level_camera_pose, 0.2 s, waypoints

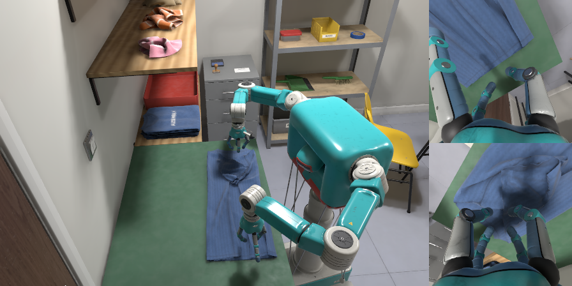R 75 1001 1272, 0 100 0, -100 0 -4, 38, tips 0 -26 123, 26 0 124, 0 26 123, -26 0 124. L 92 997 723, 0 100 0, 99 0 14, 28, tips 0 20 123, 96 0 108, 0 -21 123, -96 0 109. Base. Camera 1112, -3 61 79, 100 4 0
R519750568500600500400500496038t500500500i500500500m500500500r500500500 L523749431500600500599500514028t500500500i500500500m500500500r500500500 B500500500

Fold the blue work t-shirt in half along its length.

R519750568499600500400499496087t500470504i545500499m500531504r454500499 Lt500501500
